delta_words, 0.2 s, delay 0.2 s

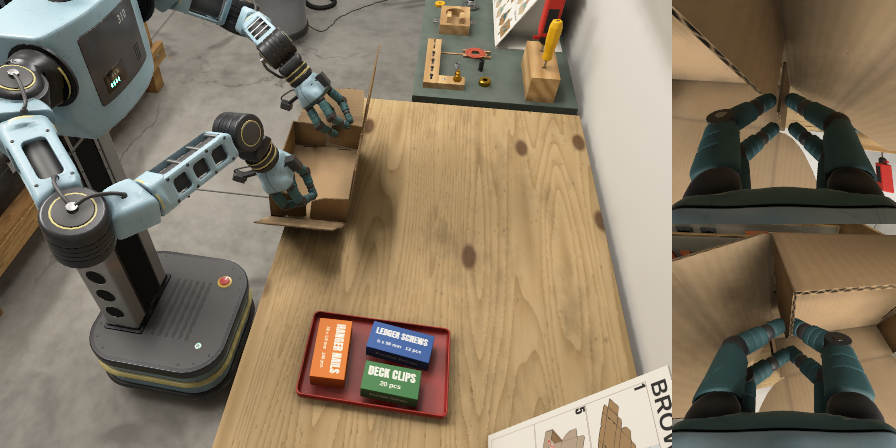R -80 765 792, 46 88 15, 8 -20 98, 0, tips 18 -4 130, 19 8 131, -19 8 131, -19 0 126. L -3 758 1027, 63 72 -29, 29 13 95, 8, tips 19 9 131, 19 -16 131, -19 -13 130, -19 13 130. Base. Camera 1675, -1 73 69, 100 2 0

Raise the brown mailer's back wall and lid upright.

R down 6 tipaway 0 open 1t501517491i499465474m500467477r500522486 L left 2 up 9 away 3 tipleft 1 open 14t500511500i500495500m500492500r500508500 B500500500
